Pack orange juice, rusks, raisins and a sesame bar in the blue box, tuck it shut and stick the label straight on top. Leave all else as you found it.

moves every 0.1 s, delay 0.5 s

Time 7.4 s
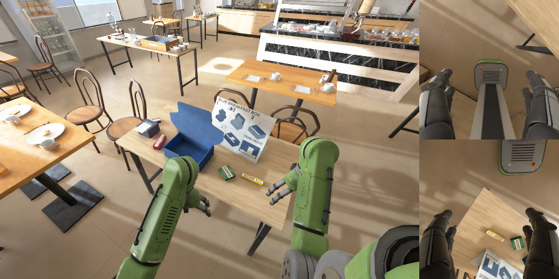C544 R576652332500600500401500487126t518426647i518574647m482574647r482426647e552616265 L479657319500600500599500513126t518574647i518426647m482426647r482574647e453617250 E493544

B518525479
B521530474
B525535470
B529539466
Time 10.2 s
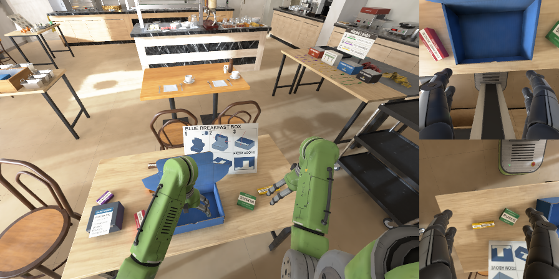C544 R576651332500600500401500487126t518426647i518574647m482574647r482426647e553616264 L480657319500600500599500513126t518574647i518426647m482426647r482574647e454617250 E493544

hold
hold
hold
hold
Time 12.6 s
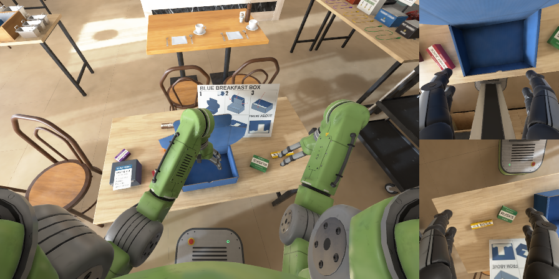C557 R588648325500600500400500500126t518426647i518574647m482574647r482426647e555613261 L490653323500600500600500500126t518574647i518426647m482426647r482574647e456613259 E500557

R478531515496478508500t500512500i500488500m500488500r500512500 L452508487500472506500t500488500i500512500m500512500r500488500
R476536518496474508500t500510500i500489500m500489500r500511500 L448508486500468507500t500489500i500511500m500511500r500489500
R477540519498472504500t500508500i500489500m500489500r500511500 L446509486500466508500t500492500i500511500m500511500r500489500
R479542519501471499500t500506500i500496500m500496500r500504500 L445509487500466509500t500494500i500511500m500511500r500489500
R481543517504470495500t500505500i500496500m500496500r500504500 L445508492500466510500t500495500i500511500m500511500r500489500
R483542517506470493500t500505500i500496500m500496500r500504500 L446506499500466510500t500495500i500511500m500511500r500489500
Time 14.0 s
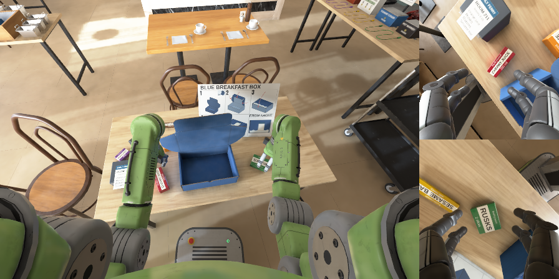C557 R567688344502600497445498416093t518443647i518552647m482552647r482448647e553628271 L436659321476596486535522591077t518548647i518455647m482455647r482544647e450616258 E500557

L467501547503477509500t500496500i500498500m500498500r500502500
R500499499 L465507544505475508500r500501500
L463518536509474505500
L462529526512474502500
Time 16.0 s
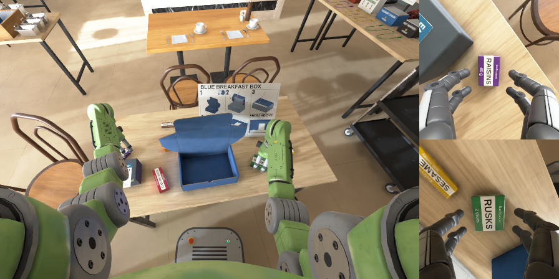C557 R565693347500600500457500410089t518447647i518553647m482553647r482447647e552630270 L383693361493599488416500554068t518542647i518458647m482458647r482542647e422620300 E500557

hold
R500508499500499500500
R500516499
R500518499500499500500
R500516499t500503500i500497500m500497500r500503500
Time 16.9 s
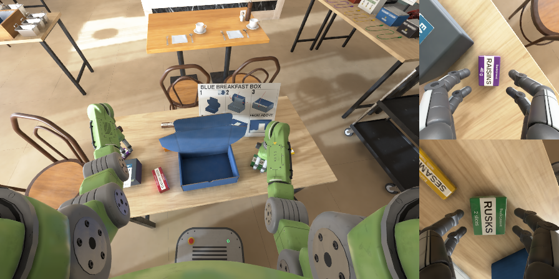C557 R565698347501600500458500409089t518447647i518553647m482553647r482447647e553631271 L383693361493599488416500554068t518542647i518458647m482458647r482542647e422620300 E500557

Rt500503500i500489500m500489500r500505500
Rt500495500i500495500m500495500r500505500
R501502499t500503499i500486498m500486498r500515498
Rt500511499i500477496m500477496r500525495
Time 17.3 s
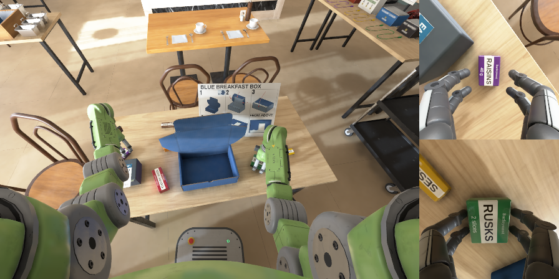C557 R565702347501600500459500409072t518457647i518545647m482546646r482455647e552632271 L383693361493599488416500554068t518542647i518458647m482458647r482542647e422620300 E500557

Rt500514499i500474495m500474495r500528495
Rt500512499r500528494
hold
R501499498i500475495
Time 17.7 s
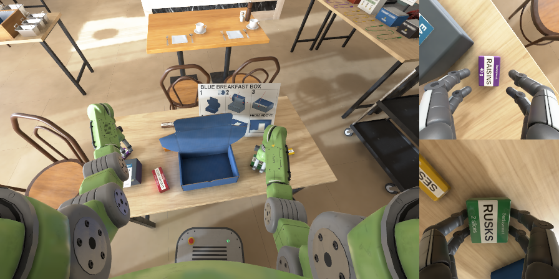C557 R565702347500600500459500409068t518457647i518541647m482541647r482459647e553632271 L383693361493599488416500554068t518542647i518458647m482458647r482542647e422620300 E500557

R501487498
R500471499
R500457500
R497452498500499501500
R483455495499495502500
R467462491499491503500
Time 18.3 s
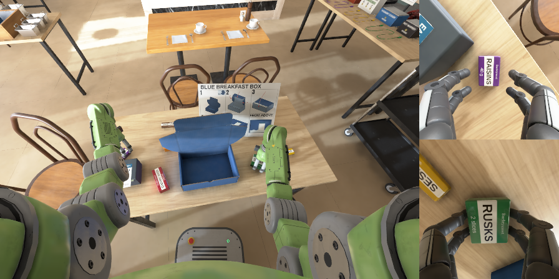C557 R565702347500600500459500409064t518459647i518539646m482539646r482459646e553632270 L383693361493599488416500554068t518542647i518458647m482458647r482542647e422620300 E500557

R455473489500487503500
R448483488501483502500
R444491487502479500500
R443496488503477498500
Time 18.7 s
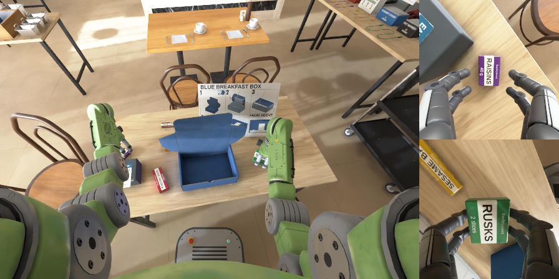C557 R564687347500600501460501409064t518459647i518539646m482539646r482459646e552628269 L383693361493599488416500554068t518542647i518458647m482458647r482542647e422620299 E500557

R443501492501479498500
R444505496499482499500
R451507499497485500500
R461507500497489500500
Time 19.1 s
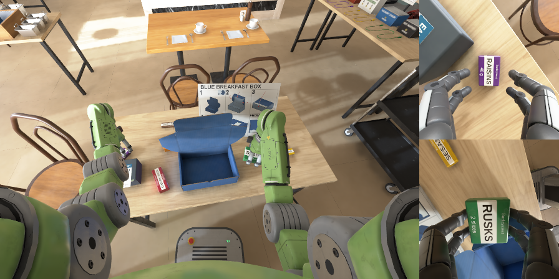C557 R544674342497600502480501402064t518459647i518539646m482539646r482459646e547625264 L383693361493599488416500554068t518542647i518458647m482458647r482542647e422620300 E500557

R478503500498494500500
R493501499
hold
R502499498501500501500
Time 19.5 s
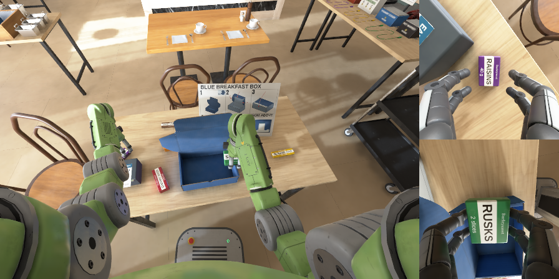C557 R520675340500600502509502400064t518459647i518539646m482539646r482459646e542625266 L383693361493599488416500554068t518542647i518458647m482458647r482542647e422620300 E500557

hold
hold
R501515500 L499508497
R502530500e501507500 L498516495e499499501
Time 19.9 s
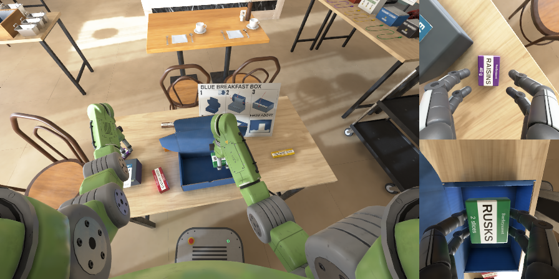C557 R512677340501600500517499401064t518459647i518539646m482539646r482459646e540625268 L383693360493599488416500554068t518542647i518458647m482458647r482542647e423620299 E500557

R503539500 L498517495
R503539500500500501500 L498514496t500497500i500503500m500503500r500497500
R503535499 L498512496t500492500i500508500m500508500r500492500
R503528499 L499510495t500488500i500512500m500512500r500488500
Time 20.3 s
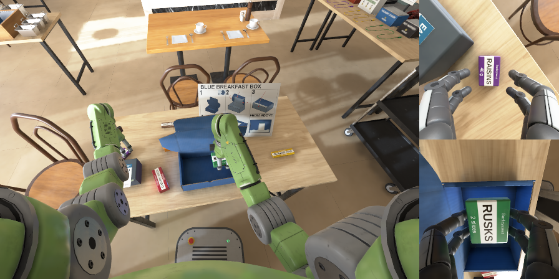C557 R512677340500600501517500401064t518459647i518539646m482539646r482459646e540626268 L383693361493599489416500554068t518542647i518458647m482458647r482542647e422620300 E500557

R502521499 L500504497t500488500i500512500m500512500r500488500
R501516499t500509499i500481497m500481497r500521497 L501504496t500487500i500512500m500512500r500488500
R500508500t500503500i500494500m500494500r500507500 Lt500497500i500505500m500512500r500488500
R500503500t500499500i500501500m500501500r500499500 Lt500496498i500506498m500504499r500497499
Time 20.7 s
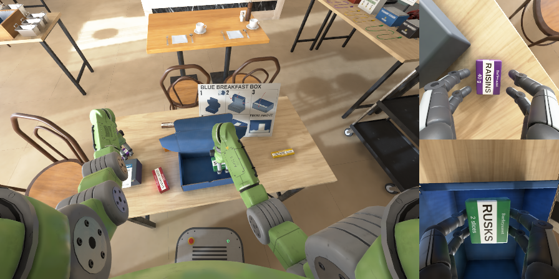C557 R513692340500600499517499401064t518459647i518539646m482539646r482459646e541629268 L382700359493599488416500554067t518542647i518458647m482458647r482541647e422620300 E500557

Rt500499500i500501500m500501500 Lt500489496i500516495m500513497r500490497
Rt500498500i500502500m500502500r500498500 Lt500482494i500525491m500522493r500480493
Rt500498500i500502500m500502500r500498500 Lt500480494i500527491m500525493r500477493
Rt500494500i500507500m500507500r500494500 Lm500523493
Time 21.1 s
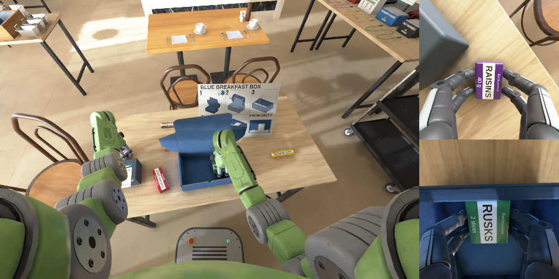C557 R513702341500600500517500401064t518459647i518539646m482540646r482459646e540632269 L381702359493599489416500554044t518529648i518469647m482468647r482530647e420620300 E500557

Ri500510500m500510500r500492500 Lm500523494
Ri500511500m500510500r500491500
Rt500499500i500510500m500509500r500492500
hold
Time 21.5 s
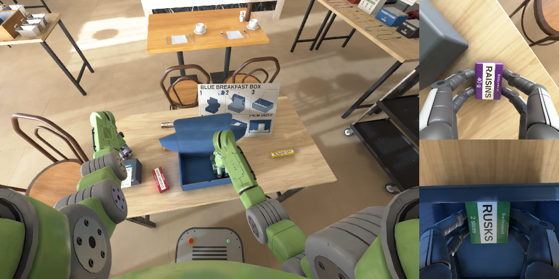C557 R513702341500600500517500402068t518456647i518541646m482541646r482457646e540632269 L381702359493599489416500554042t518528646i518470646m482470646r482528646e421620300 E500557

hold
Ri500503501
Ri500502501m500500501r500497501
R501500498i500501501r500498501
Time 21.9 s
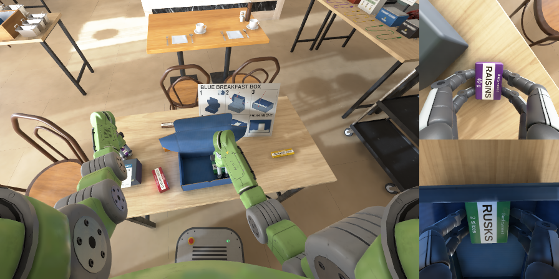C557 R513702341500600500517500401080t518451647i518547646m482548646r482452646e540632269 L381702359493599489416500554042t518528646i518470646m482470646r482528646e421620300 E500557

R501492498m500497500
R501480499i500499500m500496500r500501500
R500465500i500497500r500503500
R501454499t500501500i500499500r500501500 L502501498
R506449497502500500500t500506500i500494500m500493500r500506500 L504490501
R514450495504500501500t500510500i500489500m500489500r500511500 L507477504500501501500
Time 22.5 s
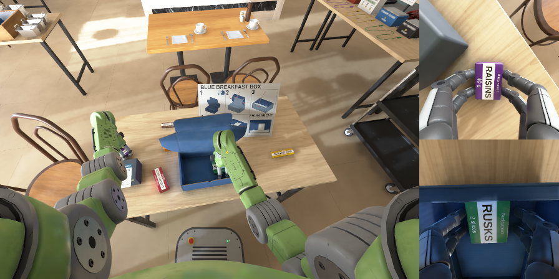C557 R513702340500600500517500401086t518451647i518553647m482553647r482447647e540632268 L381702359493599489416500554042t518528646i518470646m482470646r482528646e421620300 E500557

R531464490507500502500i500489500m500488500r500511500 L514465503502505501500
R546481487510500502500t500506500i500489500m500495500r500511500 L523463496503510501500
R554496492507500501500t500503500i500495500m500495500r500505500 L531462488504515501500
R556505501t500499500i500499500m500499500r500501500 L536463483505519501500
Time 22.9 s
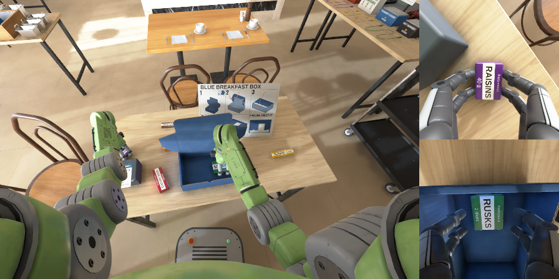C557 R513686340499600501517501401083t518452647i518551647m482549647r482449647e541628266 L381702359493599489416500554042t518528646i518470646m482470646r482528646e421621300 E500557

R554511511498499499500t500505499i500493499m500491499r500507499 L538465481506521501500
R553514517496499498500t500502500i500498500m500499500r500502500 L538467481506520501500e522514467
R551514520494499497500t500507500i500491499m500491499r500509499 L539470479505517501500e521510469
R551515520494499497500t500500501i500501500m500502500r500499500 L542474477504515502500e521508469
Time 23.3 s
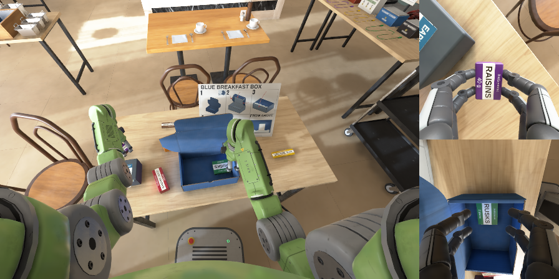C557 R528674337496599512517513402061t518461647i518539647m482539647r482461647e548627254 L388689359491599493421497562042t518528646i518470646m482470646r482528646e429626291 E500557

R551515520495499497500t500499500 L544479474503511503500
R551516519495500497500 L546485471502507504500
R550515519496500498500 L546490470501503505500
R550515519498499499500 L546495470500500505500
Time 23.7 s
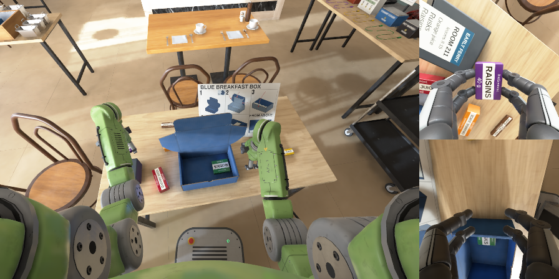C557 R550678342497600509518509402054t518465646i518535647m482534646r482465647e549627262 L403674352488599506442488581042t518528646i518470646m482470646r482528646e439632277 E500557

R551516520m500501500 L546500469499497505500
R550515519501499499500 L546504470499495505500
R543513516502499500500 L548506474499495504500
R535511513 L550507478498496504500
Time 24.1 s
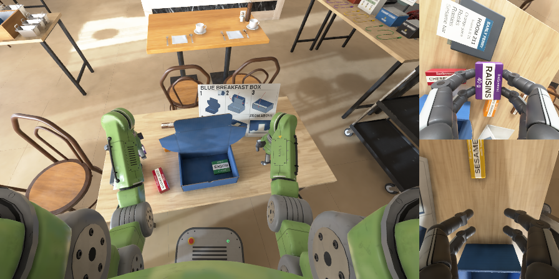C557 R571686351500600500519500402055t518464647i518535646m482535646r482465646e556625277 L421666341483598513455480587042t518528646i518470646m482470646r482528646e447636262 E500557

R520506507e510498510 L551508484497498502500e502490498
R507501502 L552509490496501501500
L552508497496504499500
L552508503495506498500
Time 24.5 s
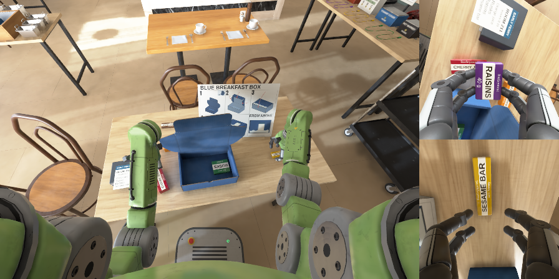C557 R591693359500600498521498402055t518464647i518536646m482536646r482464646e565622289 L440666329475596513453476585042t518528646i518470646m482470646r482528646e450636250 E500557

L552508509495508496500
L552508513495509495500
L550507517494510494500
L549506519494511494500
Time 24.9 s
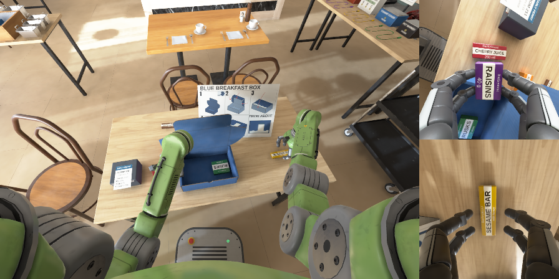C557 R598696362499600499521500402055t518464647i518536646m482536646r482464646e568622292 L462671324470595509453478585042t518528646i518470646m482470646r482528646e452634252 E500557

L549506520495512494500
L549507520495512493500
L543506518495510494500
L535504515496508495500
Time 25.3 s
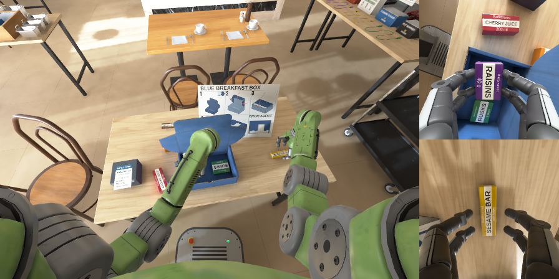C557 R598696362500600500521500402055t518464647i518536646m482536646r482464646e568622292 L484674328475597505462486591042t518528646i518470646m482470646r482528646e461633264 E500557

L521501508499505496500
hold
hold
hold
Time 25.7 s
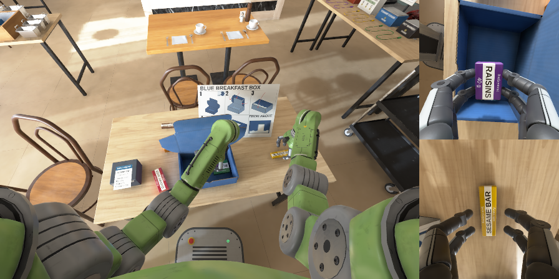C557 R598696362500600500521500402055t518464647i518536646m482536646r482464646e568622291 L504678337483598499477497597042t518528646i518470646m482470646r482528646e472630277 E500557

hold
hold
L499500501
R498499499
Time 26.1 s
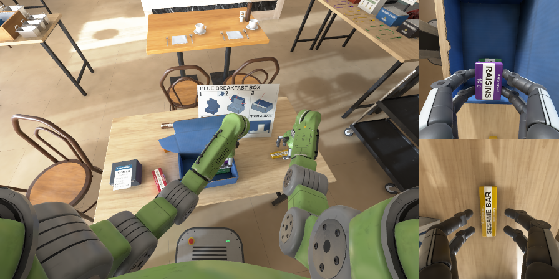C557 R598696361500600500521500402055t518464647i518536646m482536646r482464646e567622291 L512679339486599498483500599042t518528646i518470646m482470646r482528646e474629280 E500557

hold
hold
hold
hold
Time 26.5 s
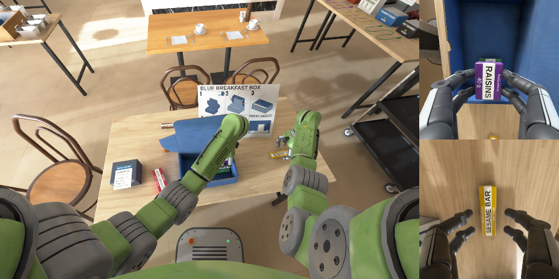C557 R598696362500600500521500402055t518464647i518536646m482536646r482464646e568622291 L512679340486599498483500598042t518528646i518470646m482470646r482528646e475630280 E500557

L499511500
L499524500
L499531500
L499531500
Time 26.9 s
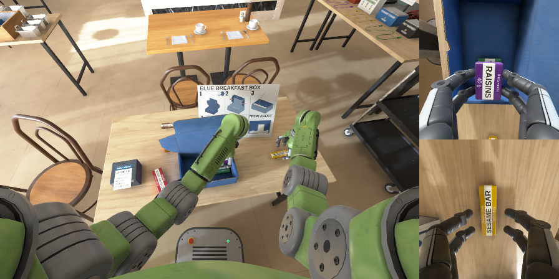C557 R598696361500600500521500402055t518464647i518536646m482536646r482464646e567622291 L512679340486599498483500598042t518528646i518470646m482470646r482528646e475630280 E500557

L499526499
L499520499
L499514499
L499511499t500486496i500521494m500517496r500484496
